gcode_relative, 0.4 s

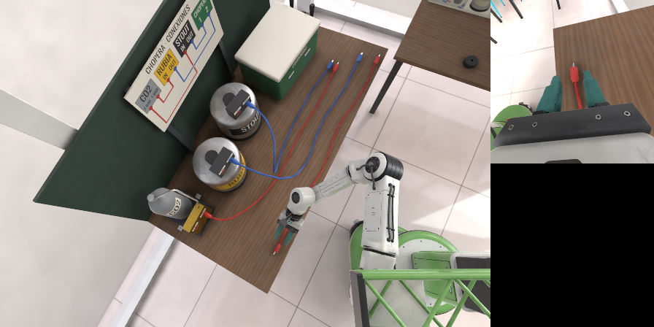R 598 -165 75, 41 69 -60, 86 -52 0, 38. Base. Camera 534 -129 1436, 15 -26 -95, -99 2 -16

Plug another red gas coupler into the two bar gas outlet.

G91 G1 X16.5 Y24.7 Z-28.8 A0.0 B0.5 C0.1 S38.4
